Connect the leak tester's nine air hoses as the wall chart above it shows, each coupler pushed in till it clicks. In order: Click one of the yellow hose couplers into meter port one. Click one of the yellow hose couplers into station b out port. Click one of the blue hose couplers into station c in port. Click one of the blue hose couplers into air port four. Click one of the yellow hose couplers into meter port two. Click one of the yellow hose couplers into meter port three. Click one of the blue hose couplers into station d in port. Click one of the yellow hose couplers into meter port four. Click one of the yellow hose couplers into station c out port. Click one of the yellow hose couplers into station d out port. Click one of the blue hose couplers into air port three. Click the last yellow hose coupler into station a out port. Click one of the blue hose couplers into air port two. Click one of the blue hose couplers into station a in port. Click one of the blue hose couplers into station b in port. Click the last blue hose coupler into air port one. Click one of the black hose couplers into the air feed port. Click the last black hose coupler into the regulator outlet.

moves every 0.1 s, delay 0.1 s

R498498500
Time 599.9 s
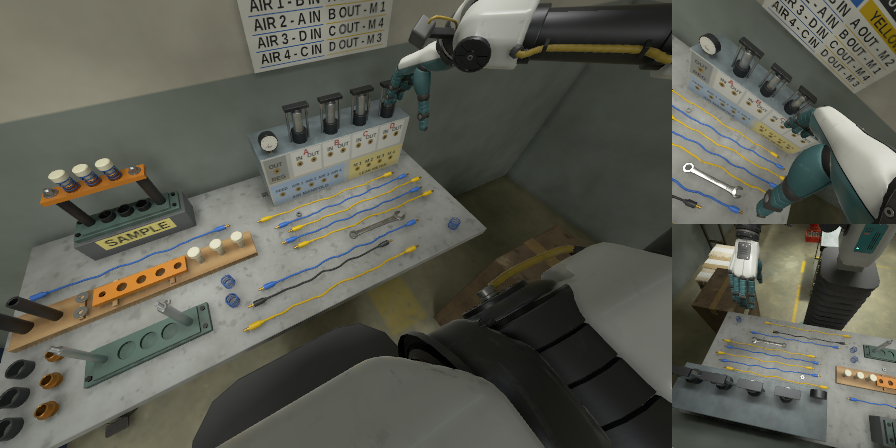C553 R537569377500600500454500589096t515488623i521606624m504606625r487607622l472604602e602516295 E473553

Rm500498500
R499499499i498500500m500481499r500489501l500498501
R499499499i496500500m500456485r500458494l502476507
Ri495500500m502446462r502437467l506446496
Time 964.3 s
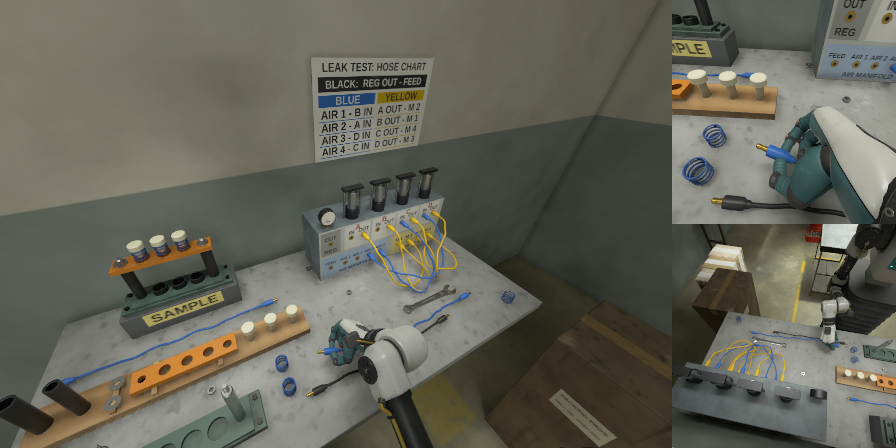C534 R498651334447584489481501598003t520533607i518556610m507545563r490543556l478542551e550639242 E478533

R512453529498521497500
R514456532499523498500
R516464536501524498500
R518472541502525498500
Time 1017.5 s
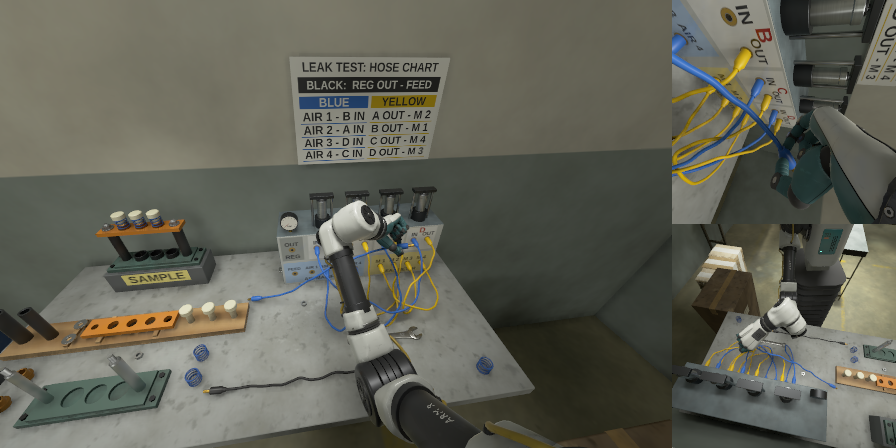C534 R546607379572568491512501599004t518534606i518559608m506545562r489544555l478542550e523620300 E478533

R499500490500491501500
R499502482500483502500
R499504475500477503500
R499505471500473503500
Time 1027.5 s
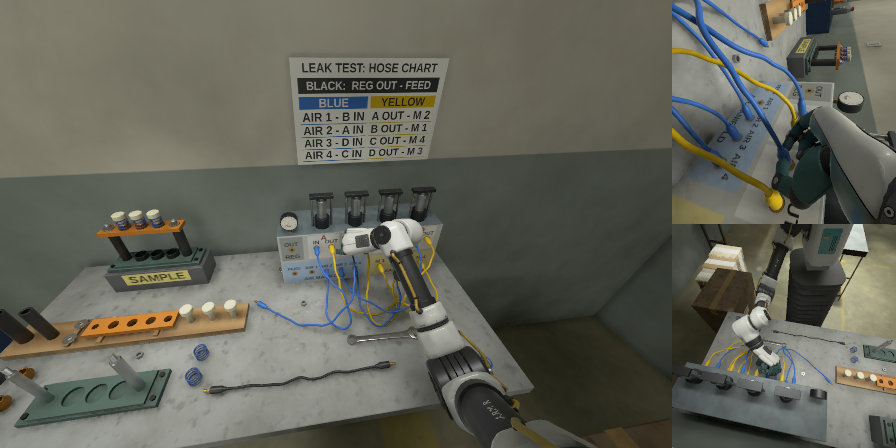C534 R511627401488571570401500483003t518534606i519560609m507544565r490541558l479540553e556619302 E478533

R498499515500493499500m500501498r500501499l500501499
R498499517500493500500
R499500516
R499501512500498500500i506473480r499501499l500501499
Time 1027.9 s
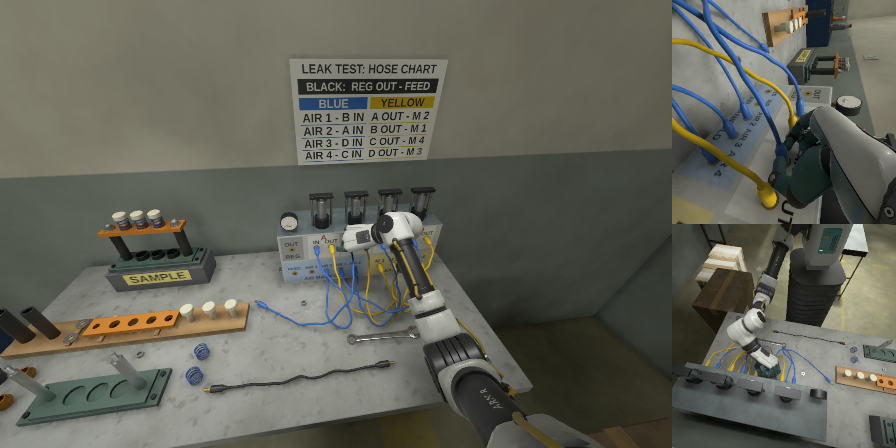C534 R511626405482571568403500474004t522534606i518560608m507545562r490542557l478541552e554615307 E478533

hold
R500502510
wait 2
R500502511
hold
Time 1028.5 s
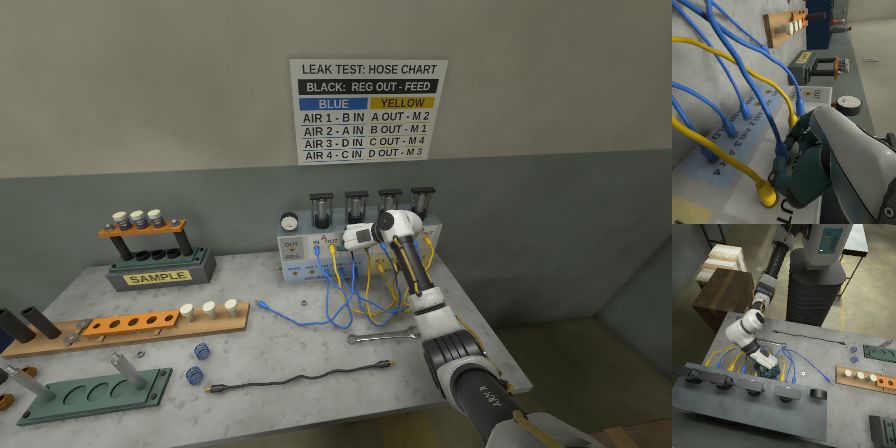C534 R511626406482571568404500474003t522534605i518560608m507545562r490542556l478542551e554614309 E478533

hold
R500501506
R500500501
R500500497
R500499494
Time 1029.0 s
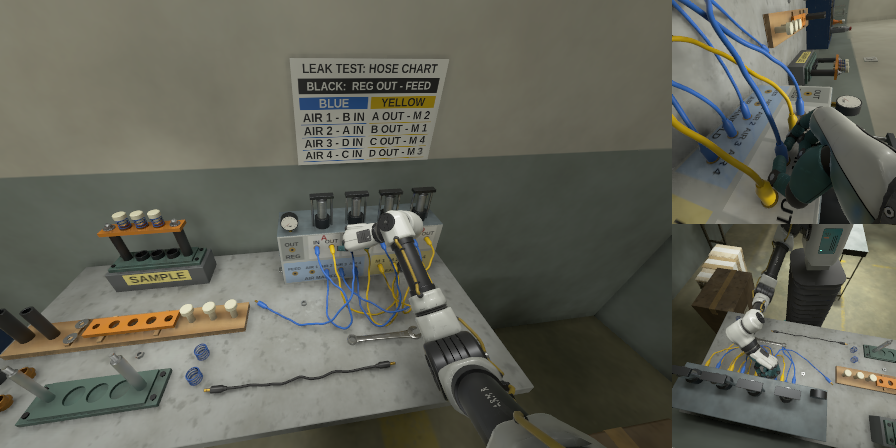C534 R511626404482571568403500474003t522534606i518560609m507545562r490542556l478542551e555614307 E478533

R499499494
hold
R499498495
hold
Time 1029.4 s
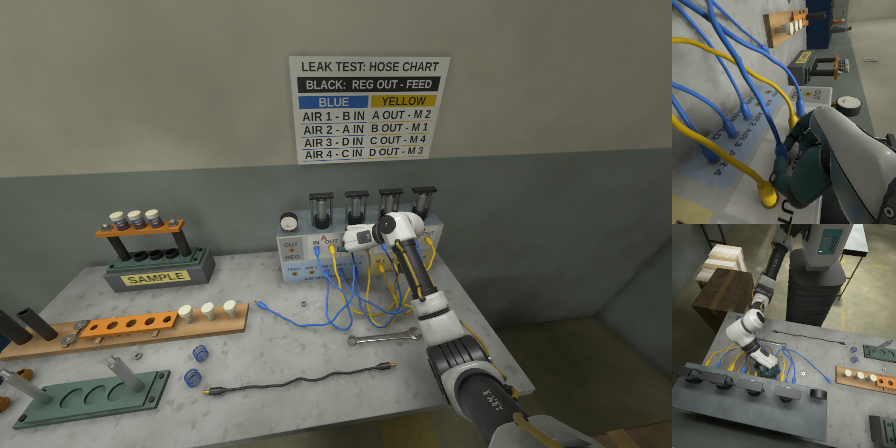C534 R511626402482571568403500474003t521534606i518560610m507545562r490542556l478542551e556615304 E478533

hold
hold
Rt501517491i504481487
Rt500504498i501495498
Rt500499500i500502500
